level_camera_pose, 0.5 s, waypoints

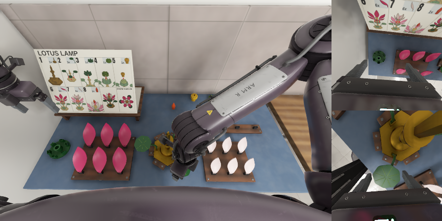R 64 554 122, 1 100 -3, 51 2 86, 88. L -471 396 288, 0 100 0, 100 0 0, 110. Base. Head 0 54. Camera 627, 0 81 58, 100 0 0
R516638280501600497551502586088 L382599322500600500600500500110 B500500500 E500500

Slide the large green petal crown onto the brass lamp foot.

R523628285501600497551502586088
